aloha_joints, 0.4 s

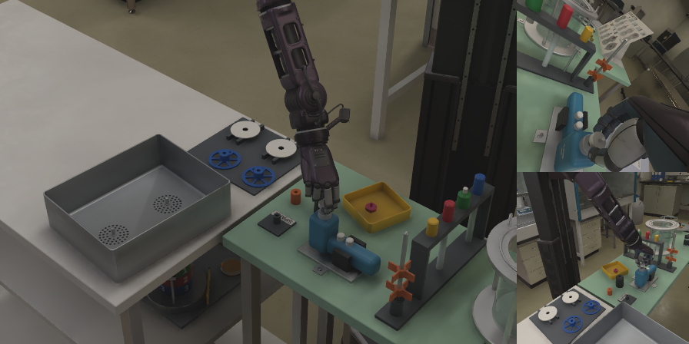R joints 73 51 -132 88 -15 -10 102, 456 -229 120, 0 0 -100, 83 56 0, 17, tips 11 23 104, 20 53 105, 6 53 105, -8 36 47, -19 35 43. Torso joints 885. Base. Camera 1679 63 1164, -75 -26 -61, -32 95 -1
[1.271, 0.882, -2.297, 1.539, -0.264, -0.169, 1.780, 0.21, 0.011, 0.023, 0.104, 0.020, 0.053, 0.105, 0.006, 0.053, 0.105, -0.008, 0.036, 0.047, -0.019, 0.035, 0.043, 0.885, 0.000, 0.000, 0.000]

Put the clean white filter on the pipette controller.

[1.226, 0.873, -2.257, 1.500, -0.281, -0.155, 1.779, 0.03, 0.013, 0.039, 0.100, 0.019, 0.046, 0.103, 0.005, 0.045, 0.102, -0.008, 0.037, 0.047, -0.018, 0.035, 0.043, 0.885, 0.000, 0.000, 0.000]
